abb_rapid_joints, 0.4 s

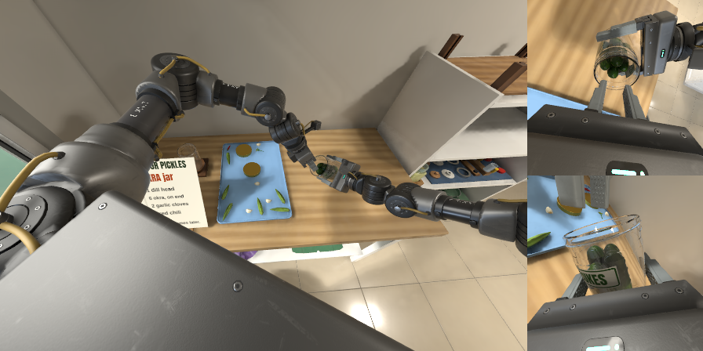R joints 79 22 -125 86 16 -8 -145, 635 2 159, 48 77 -42, 72 -6 70, 83. L joints 90 28 -104 102 -41 -10 -69, 576 53 217, 28 -50 -82, -77 -63 12, 30. Torso joints 881. Base. Head 26 53. Camera 118 32 718, 54 26 -80, 43 -90 0
T_ROB_R: MoveAbsJ [78.7,22.3,-124.8,85.7,15.8,-8.3,-144.8], vmax, fine, tool0;
T_ROB_R: g_MoveTo 83.1;
T_ROB_L: MoveAbsJ [90.1,27.5,-104.4,102.0,-41.4,-9.9,-68.6], vmax, fine, tool0;
T_ROB_L: g_MoveTo 30.1;
Set_torso [881.5];
Set_base [0.0,0.0,0.0];
Set_head [25.7,53.5];

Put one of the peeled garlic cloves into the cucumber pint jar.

T_ROB_R: MoveAbsJ [76.5,22.9,-123.3,85.9,17.6,-8.6,-142.8], vmax, fine, tool0;
T_ROB_R: g_MoveTo 70.0;
T_ROB_L: MoveAbsJ [91.4,27.0,-110.4,105.6,-54.0,-8.0,-65.1], vmax, fine, tool0;
T_ROB_L: g_MoveTo 36.1;
Set_base [-0.1,0.0,0.0];
